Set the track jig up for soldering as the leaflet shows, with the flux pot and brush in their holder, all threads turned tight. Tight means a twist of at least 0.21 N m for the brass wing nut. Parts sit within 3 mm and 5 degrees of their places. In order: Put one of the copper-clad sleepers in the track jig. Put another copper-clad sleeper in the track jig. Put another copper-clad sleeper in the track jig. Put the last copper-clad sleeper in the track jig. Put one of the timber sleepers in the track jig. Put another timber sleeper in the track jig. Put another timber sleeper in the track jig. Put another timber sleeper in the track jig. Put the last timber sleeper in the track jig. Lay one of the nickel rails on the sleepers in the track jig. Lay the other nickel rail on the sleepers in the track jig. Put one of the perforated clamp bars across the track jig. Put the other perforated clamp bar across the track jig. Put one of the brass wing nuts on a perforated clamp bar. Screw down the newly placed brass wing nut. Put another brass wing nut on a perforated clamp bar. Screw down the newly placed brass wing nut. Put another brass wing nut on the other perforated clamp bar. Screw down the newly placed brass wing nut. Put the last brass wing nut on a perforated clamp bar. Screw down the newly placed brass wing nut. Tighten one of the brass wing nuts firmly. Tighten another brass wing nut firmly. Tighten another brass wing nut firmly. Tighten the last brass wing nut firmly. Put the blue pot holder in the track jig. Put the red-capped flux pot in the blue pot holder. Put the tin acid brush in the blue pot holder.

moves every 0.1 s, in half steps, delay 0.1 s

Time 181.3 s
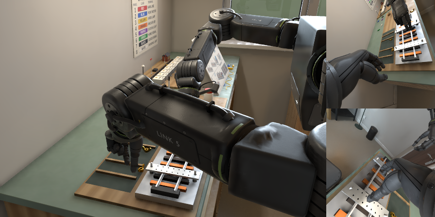C524 R520605431502600500478501402078t514492604i517587605m504579606r492534555l482533550e555534515 L484585372500600500530500405016t513475605i520447605m505447605r491466555l482467550e543539299

hold
Rt500503501i500498501m500499500
R508500514501498502500t500511501i500489501m500492500
R517500530501496502500t500516501i500484501m500488500
R529502557500494500500m500488500
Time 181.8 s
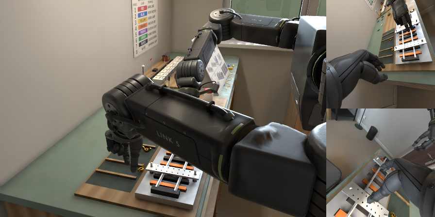C524 R520605432502600501479501402079t513494604i520585605m505586605r492534555l482533550e556534515 L484585372500600500530500405016t513475605i520447605m505447605r491466555l482467550e543539299

R541502580500490500500t500511500i500489500m500488500e560506559
R550504600500488500500t500512500i500488500m500488500e581510572
R555504611500486500500t500515500i500488500m500488500e595514574
R559506616500484500500t500512500i500489500m500488500e605520572
R560506618500484500500t500503500i500495500m500490500e606518563
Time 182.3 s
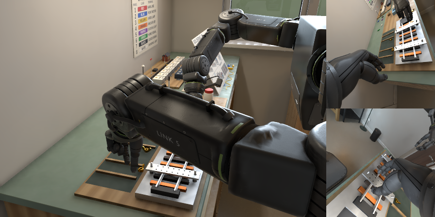C524 R528605448501600501485501401037t513515605i520564605m505566605r492534555l482533550e569536527 L484585372500600500530500405016t513475605i520447605m505447605r491466555l482467550e543539299

R560506618500484500500t500503500i500496500m500495500e611514555
R558506619500484500500m500499500e609510545
R558508619500484500500t500500499i500499500m500499500e607508536
R557516617500484500500t500502500i500499500m500498500e601508528
R551528602500486500500t500501500m500499500
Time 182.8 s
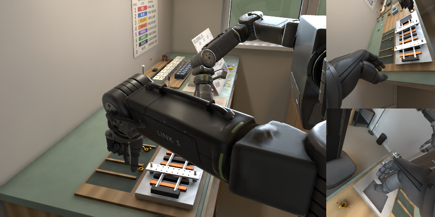C524 R539607472500600500496500400023t513522604i520557605m505558605r492534555l482533550e592539539 L484585372500600500530500405016t513475605i520447605m505447605r491466555l482467550e543539299

R540540578500490500500
R526542550
R514536527502496499500
R507524510
R503512503
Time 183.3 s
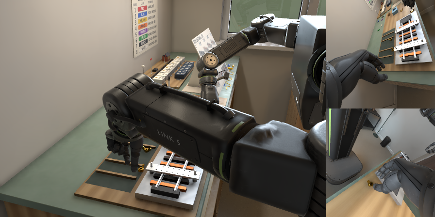C524 R546614487500600500503500400021t513522604i520556605m505557605r492534555l482533550e604542541 L484585372500600499530499405016t513475605i520447605m505447605r491466555l482467550e543539299

hold
hold
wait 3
R499500498
hold
hold
